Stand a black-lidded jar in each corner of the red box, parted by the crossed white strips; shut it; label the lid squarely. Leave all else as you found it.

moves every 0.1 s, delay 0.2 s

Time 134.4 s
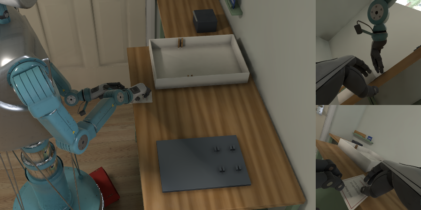C548 R483811547512590541579466551016t515531625i521562625m504563625e429766448 L459815550588547508454588486042t515482624i521425625m504425625e363763568

R495485493t499489500
R492477488t500497499
R488476485t501509498e501501478
R488481485t501512498e506499478
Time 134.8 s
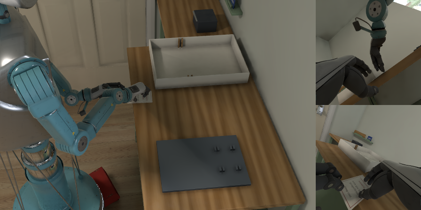C548 R481807545512591541579467551029t513519626i521562625m504563625e428767444 L459815550588547508454588486042t515482624i521425625m504425625e363763568

R491488489t501510499e505499484
R496494494
hold
hold
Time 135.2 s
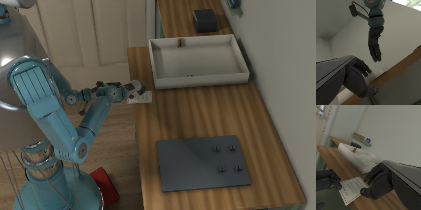C548 R477800539512591541579467551018t515530625i521562625m504563625e429767437 L459815550588547508454588486042t515482624i521425625m504425625e363763568

hold
hold
hold
R500500501
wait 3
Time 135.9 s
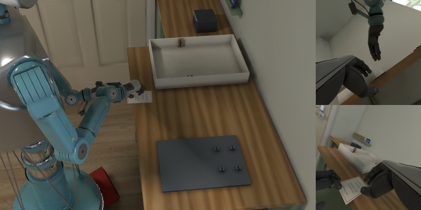C548 R477800539512591541579467551016t515531625i521562625m504563625e430767437 L459815550588547508454588486042t515482624i521425625m504425625e363763568

B498504500
B491514502
R499499501 B483527505
B476537507
B473541508
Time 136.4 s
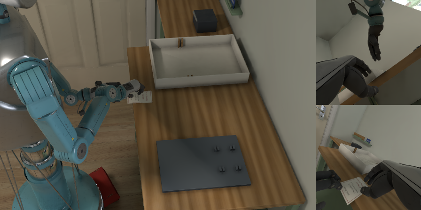C548 R474800541512591541579467551016t515531625i521562625m504563625e424767441 L456815552588547508454588486042t515482624i521425625m504425625e357763571

B476538507
B482527505
B492513502
hold
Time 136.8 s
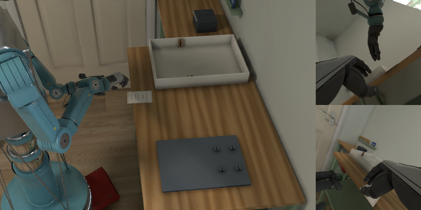C548 R454799553511591541578466553016t515531625i521562625m504563625e408767450 L436815563588547510455588485042t515482624i521425625m504425625e338763579

hold
hold
hold
hold
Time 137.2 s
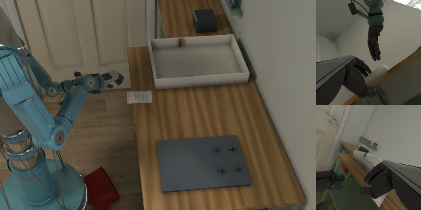C548 R453800554511591541578467553016t515531625i521562625m504563625e408767451 L435815564588547510455588485042t515482624i521425625m504425625e338763580

hold
R499503498500502502500 L499502500497499501500
R497505496501504504500e501500497 L497503499494497502500
R495510493501506508500e502500495 L494506498489495505500
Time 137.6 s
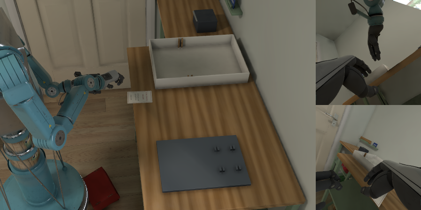C548 R453800554511591541578467553016t515531625i521562625m504563625e407767451 L434815564588547510455588484042t515482624i521425625m504425625e337764580

R495515489501509511500e501499494 L492510498484493507500
R492520487502512514500e496500494 L490513498480490509500
R490523485502514516500e496500493 L488514497477488510500
R490524484502515517500e496501493 L487515497475488511500
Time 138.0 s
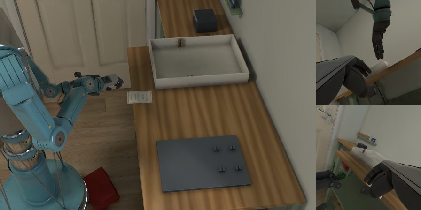C548 R450805550502591542588479541016t515531625i521562625m504563625e407767449 L431819563582557507450577461042t515482624i521425625m504425625e333765577

R491524483502515517500e491502494 L488515498475488511500
R491524484503514517500e490502494 L488515498476489511500
R490524484503514517500e495500493 L488515497476489510500
R491523483502515517500e495500494 L487516498475488510500
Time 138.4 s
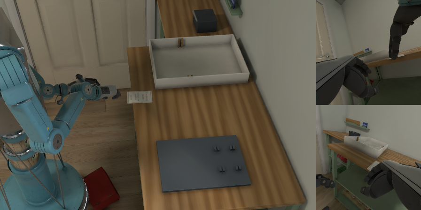C548 R445815543489588546598501522016t515531625i521562625m504563625e404767446 L426826562572569497450550429042t515482624i521425625m504425625e326766574

R490524483502515517500e491501496 L488516498475488511500
R490524484502515517500 L488516498475488511500
R490524484502514517500 L487516499476488511500
R490524484502514517500e497499494 L487516498476488511500
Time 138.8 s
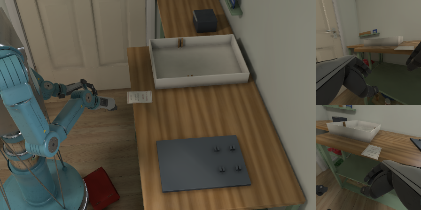C548 R441825536479583552597524501016t515531625i521562625m504563625e401768444 L420833560563576483459513410042t515482624i521425625m504425625e322766572

R490524483502515517500e501499492 L487517499476488511500
R490524483502515516500e498499494 L488517498475488511500
R490525483502514517500 L487517498475489511500e502497511
R490524483503514517500 L487517499475489511500e503497513
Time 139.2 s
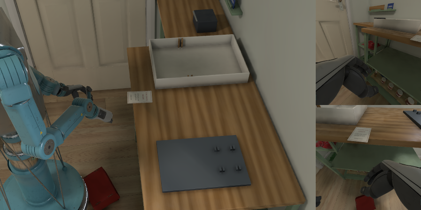C548 R437833531472576558588545484016t515531625i521562625m504563625e399767441 L415839559557576468473480406042t515482624i521425625m504425625e321766573

R489524483502515517500 L486518499475488511500e504497513
R489524483502515517500 L487517498475488511500
R489524484502514516500 L487517498476489511500
R490522485502513515500 L488516499478490510500
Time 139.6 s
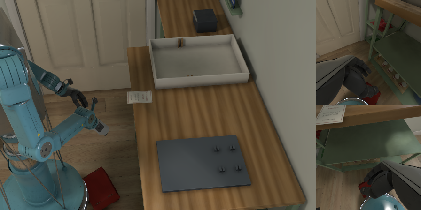C548 R432844523467565568567567468016t515531625i521562625m504563625e397768440 L409847557553568449497441419042t515482624i521425625m504425625e322764578

R492519487502511513500 L490514498480491508500
R494513491501508509500 L492510498486493506500
R497508494501505506500 L495507499491496504500
R498504497 L497503500496498502500
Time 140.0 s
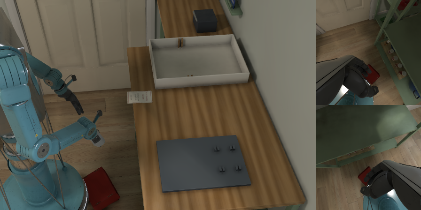C548 R429852518467557575548579461016t515531625i521562625m504563625e396768440 L405852556553558438514422439042t515482624i521425625m504425625e324763581

hold
hold
hold
Lt504498500i500496501m500499500
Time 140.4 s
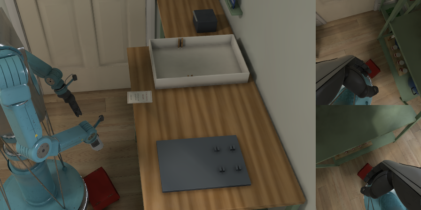C548 R428853517467556576545580460016t515531625i521562625m504563625e396768440 L404853556553557437516420442042t515482624i521425625m504425625e325763582

Lt529484498i501481499m500487503
Lt549462486i503458491m500462501
Lt547444469i505443475m500441490
Lt518436457i504458478m501446481
Lt491449463i502480486m501463477
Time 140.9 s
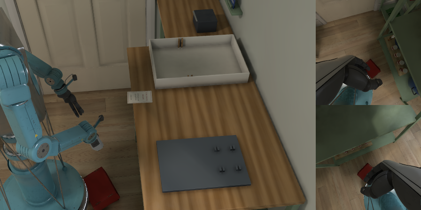C548 R428853517467556576545580460016t515531625i521562625m504563625e396768440 L404853556553557437516420442048t556458618i523393621m504398629e325763582

Lt484471479i501491491m500482485
Lt491490493i500494494m500491491
Lt494497499i500496495
Rt504502500i500505501 Lt496498499
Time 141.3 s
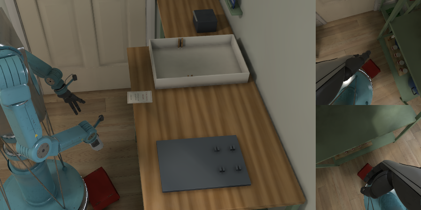C548 R428853517467556576545580460016t515531625i521562625m504563625e396768440 L404853556553557437516420442029t560398575i527359600m504349605e325763582

Rt528514496i502526501m500512504
Rt546532484i503552493m500544504
Rt544547468i504563480m500571490
Rt519554458i504553472m501566479
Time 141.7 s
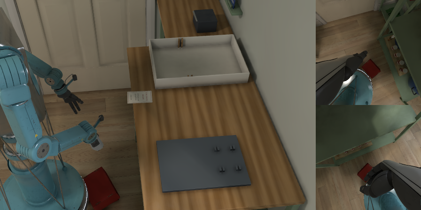C548 R428853517467556576545580460022t533538624i522579627m504571628e396768440 L404853556553557437516420442029t555396574i526357597m504347602e325763582

Rt494544464i502528480m501544475
Rt488525480i501511489
Rt490509494i500504495m500509491
Rt495503499m500504496
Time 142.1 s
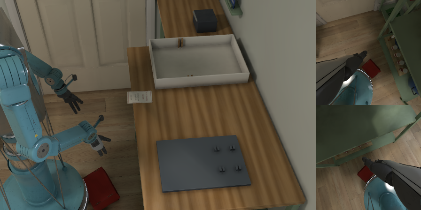C548 R428853517467556576545580460031t563598578i526640601m505647608e396768440 L404853556553557437516420442029t555396574i527357597m504347602e325763582

R500501500t497502499i500502498 L500501499
R500503500m500501499e498504502 L500504499e500504499
R500507500e496508503 L500507500e498509496
R499511500e495512503 L500511500e496514493
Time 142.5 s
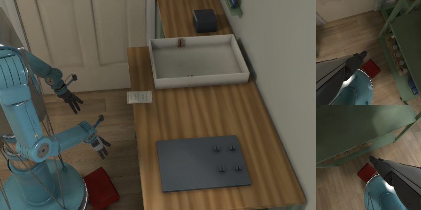C548 R428853517467556576545580460030t556604574i527643597m505653602e396768440 L404853556553557437516420442029t555396574i527357597m504347602e325764582

R500514500t501499500e495515504 L500514500499500500500e496518492
R499518500e495519504 L500518499e496521493
R500522500t500500501e496521504 L500522500e497524493
R499525500e497522505 L499525500e498525492
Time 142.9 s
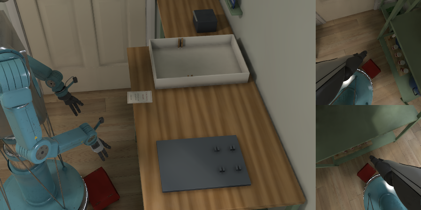C548 R428858517467556576545580460030t556604574i527644596m505653602e394774442 L404858556553556437516420442029t555396574i527357597m504347602e324770579

R500527500499500500500e498522507 L500527500e501525491
R500525500e498522505 L500524500e500524493
R500523500e498522503 L499523500500500501500e499524495
R499521499e497522501 L500522500e498523496
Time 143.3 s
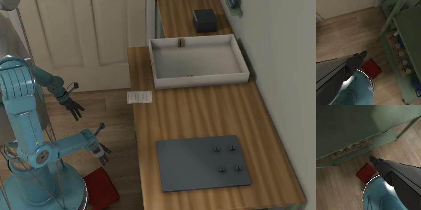C548 R428869517467557575545580460030t556604575i527644596m505653602e393783444 L404869556553556437516420442029t555396574i527357597m504347602e323781576

R499521500e497522501 L501521499e499523496
R500521500e498522502 L500521500e498523497
R500522500e498522503 L499522500e498523497
R500523500e498522503 L499523500e499523496
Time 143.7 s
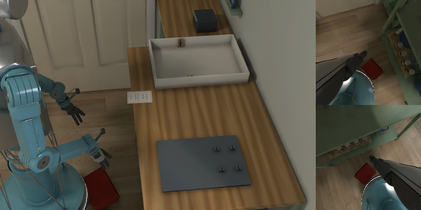C548 R428878517467557575545580459030t556604575i527644596m505653602e392792445 L404878555553557436517420442029t555396574i527357597m504347602e323790574

R500522500e499521502 L500522500e499523497
R500522500e499521502 L500522500e500522497
R500522500500500501500e499521502 L500522499e500522497
R500521500e498521502 L500521499e499522497
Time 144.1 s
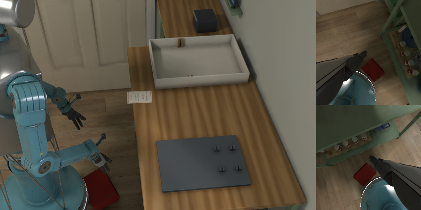C548 R428887517467557575545580460030t556604575i527644596m505653602e391801445 L404887556553557437517420442029t555396574i527357597m504347602e323800573

R500522500e498521502 L500522500e500522496
R500522500e498520502 L500522500e500522496
R500522500e498520501 L500522500e500522497
R500521500e498520501 L500521500e499522498
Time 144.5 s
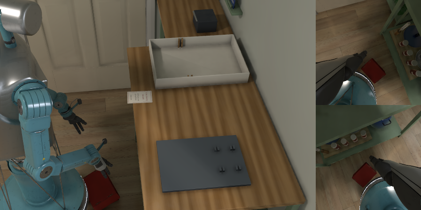C548 R427896517466557575544580460030t556604575i527644596m505653602e391810447 L404896555552557436517420442029t555396574i527357597m504347602e323809571

R499522500e498521502 L500522500e500522497
R500522500e498520502 L500521500e500522497
R500523500e499520502 L500523500e501522496
R500522500e499520502 L500522500e500521496
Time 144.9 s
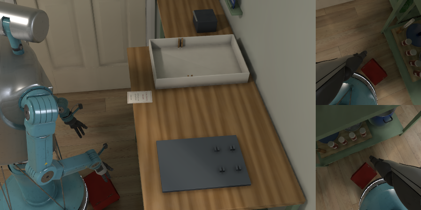C548 R427905517466557575544580460030t556604575i527644596m505653602e390818447 L404905555553557437517420442029t555396574i527357597m504347602e322818570

R500522500e499520502 L500522500e501521496
R500521500e499519502 L500521500e500520497
R500521500e499519502 L500521500e501520497
R500521500e499519503 L500522500e501520496
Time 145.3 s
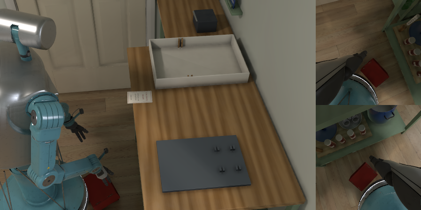C548 R427916517466557575544580460030t556604575i527644596m505653602e390827448 L404915555553557436517420442029t555396574i527357597m504347602e323826569

R500522500e499519503 L500522500e501520496
R500521500e499519503 L500521500e501520496
R500520500e499519502 L500520500e500520496
R500521500e498519503 L500520500e501520496
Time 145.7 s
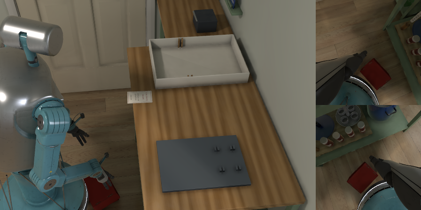C548 R427923517466557575544580460030t556604575i527644596m505653602e390834449 L404923555553557436517420442029t555396574i527357597m504347602e323835567

R500522500e499519504 L500522500e502520495
R501522500e499519504 L501522500e503520495
R501522500e499519504 L500522500e502520495
R501521501e499519504 L500521500e502519494
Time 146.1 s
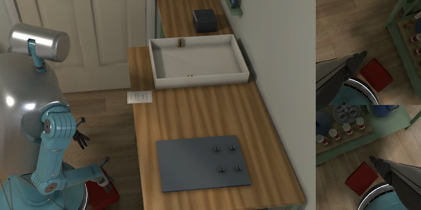C548 R427933517466557575544580460030t556604575i527644596m505653602e389842451 L404933555553557436517420442029t555396574i527357597m504347602e324843566

R500519501e498518504 L501520501e502518493
R501516501e497516504 L501517500e501517493
R501514500500501499500e496514503 L500513501e500514493
R501510500e496509504 L500509500e500510492
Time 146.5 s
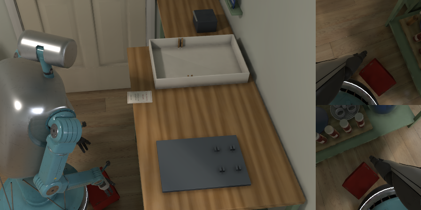C548 R428940517466557575544580460030t556604575i527644596m505653602e389850453 L404940556553557437517420442029t555396574i527357597m504347602e325851563

R500506500e497505504 L501505500501500499500e502505492
R500502501e498501504 L501503500e502501494
Re500500502 Le502500497
L500501500
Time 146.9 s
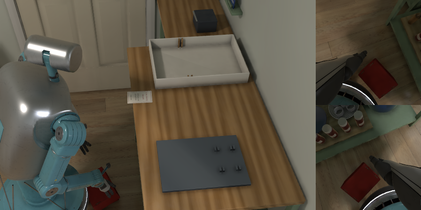C548 R428944517468557576545580459030t556604575i527644596m505653602e387852454 L404943556553557437516420442029t555396574i527357597m504347602e325853560

hold
hold
hold
Re506501492
Re511502485
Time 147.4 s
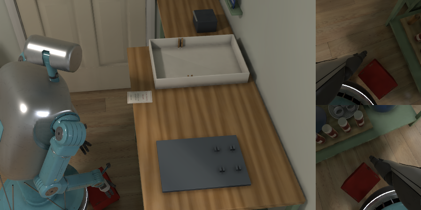C548 R428944517468557576545580459030t556604575i527644596m505653602e387852454 L404944556553557437516420442029t555396574i527357597m504347602e325853560

hold
hold
hold
hold
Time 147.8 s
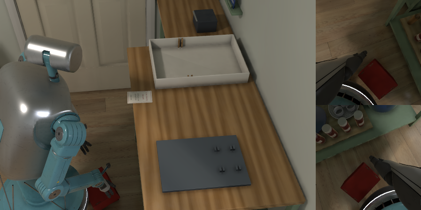C548 R428944517468557576545580459030t556604575i527644596m505653602e390853451 L404944556553557437516420442029t555396574i527357597m504347602e325853560

B499499499
B495495494
B490492490
B490493491
hold
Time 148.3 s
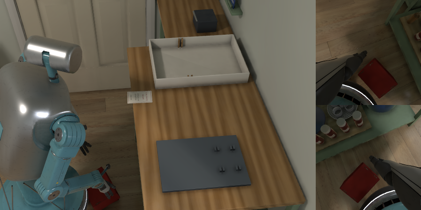C548 R428944514469557576544580459030t556604575i527644596m505653602e389853447 L404944552552557436515420441029t555396574i527357597m504347602e325853558

hold
hold
hold
hold
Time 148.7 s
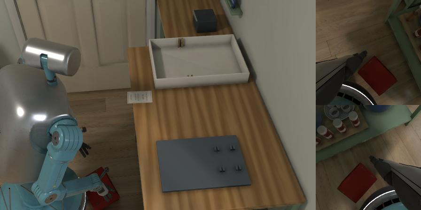C548 R427944512469557576544580458030t556604575i527644596m505653602e388853446 L404944551552557436515420441029t555396574i527357597m504347602e325853557

R499504501500501501500 L500504499499499500500
R497509502500503502500e506503501 L500509497498497501500e505503504
R494517505500505504500e511505502 L500517495497495502500e509505507
R492524506500507506500e516508506 L500525494496492503500e515508509
R490531508500510507500e521510510 L499532491494490504500e521509508
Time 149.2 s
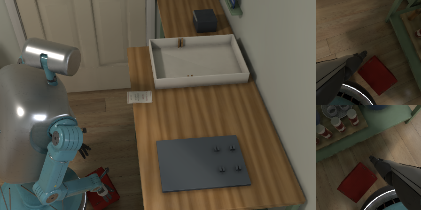C548 R425949513471556578538581456030t556604575i527644596m505653602e390854446 L404949549554556437519419445029t555396574i527357597m504347602e327854558

R488535509500511508500e524511514 L499535491493489505500e527510504
R489534508500510508500e523510519 L499533491494490504500
R491529506500509507500 L499529492495491504500
R493520505500507505500 L499521494496494503500
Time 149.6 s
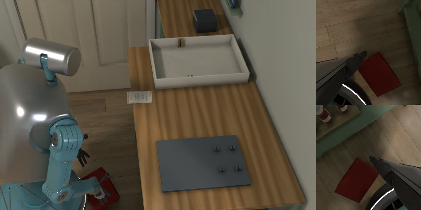C548 R422961516476553582524585453030t556604575i527644596m505653602e399858452 L404961546559553440530416455029t555396574i526357597m504347602e337858560

R496513503500504503500 L500513497498496502500
R498506501 L500506499
R499502500
hold
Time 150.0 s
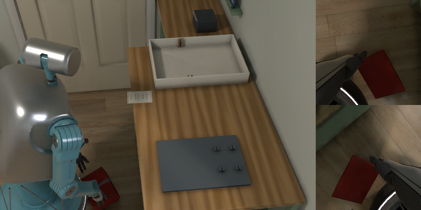C548 R420967518479551583517586451030t556604575i527644596m505653602e403860458 L404967544562553442535415460029t555396574i526357597m504347602e344860560

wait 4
L500501499
hold
L500500499
hold
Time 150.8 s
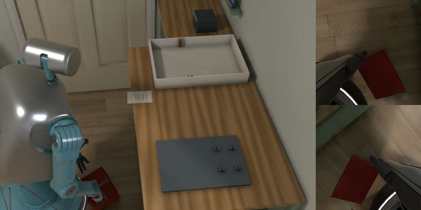C548 R420967518479551583517586451030t556604575i527644596m505653602e403860458 L404967544562553442535415460029t555396574i526357597m504347602e344860560

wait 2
R500502501 L500502500
R500504501 L500504499499500500500
R499507502 L501508498
R498511501 L501511499
